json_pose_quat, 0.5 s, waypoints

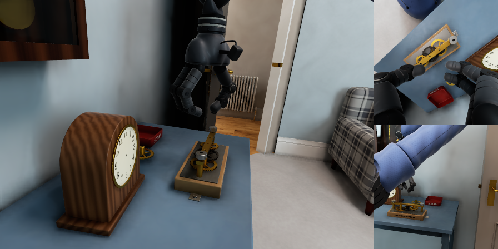R 613 -87 160, 0 0 -100, 51 86 0, 41, tips 0 -34 160, 15 30 160, -15 30 160. Base. Camera 443 401 299, 38 -87 -32, -91 -42 7
{"arm": {"position": [0.613, -0.087, 0.160], "rotation": [0.001, 0.262, 0.965, 0.000], "gripper": 0.041, "thumb": [0.000, -0.034, 0.160], "index": [0.015, 0.030, 0.160], "middle": [-0.015, 0.030, 0.160]}, "base": [0.000, 0.000, 0.000]}

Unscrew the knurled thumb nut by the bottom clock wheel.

{"arm": {"position": [0.586, -0.020, 0.132], "rotation": [0.001, 0.423, 0.906, 0.001], "gripper": 0.038, "thumb": [0.000, -0.031, 0.159], "index": [0.015, 0.029, 0.160], "middle": [-0.015, 0.029, 0.160]}}
